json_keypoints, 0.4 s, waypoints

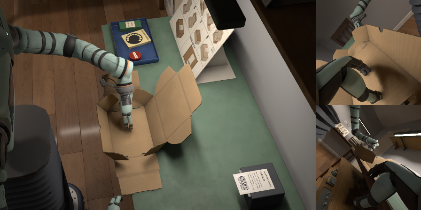R 384 -301 787, 20 56 -81, 26 76 59, 58, tips 12 4 104, 18 75 105, 3 75 105. L 468 49 814, 0 0 -100, -3 100 0, 51, tips 12 -7 104, 17 -70 105, 3 -71 105. Base. Camera 399 -1007 2095, 12 65 -75, 98 -19 -1
{"right": {"points": [360.4, -367.5, 883.4, 374.1, -330.3, 763.7, 394.3, -270.8, 809.8], "thumb": [12.4, 4.2, 104.3], "index": [17.8, 74.7, 105.1], "middle": [3.5, 74.8, 105.1]}, "left": {"points": [468.0, 48.7, 934.3, 467.4, 84.2, 814.3, 469.6, 12.8, 814.4], "thumb": [11.6, -6.6, 104.1], "index": [17.0, -70.2, 104.8], "middle": [3.2, -70.9, 104.6]}, "base": [0.0, 0.0, 0.000]}

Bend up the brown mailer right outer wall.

{"right": {"points": [366.3, -357.6, 847.7, 389.3, -306.0, 734.8, 410.9, -254.5, 790.0], "thumb": [11.7, 3.3, 104.4], "index": [17.9, 74.6, 105.1], "middle": [3.7, 75.0, 105.1]}, "left": {"points": [468.7, 50.3, 925.9, 467.8, 85.8, 805.8, 469.9, 14.0, 806.0], "thumb": [12.6, -7.0, 104.4], "index": [18.1, -71.6, 105.2], "middle": [3.1, -71.9, 105.5]}, "base": [0.2, -0.3, 0.000]}
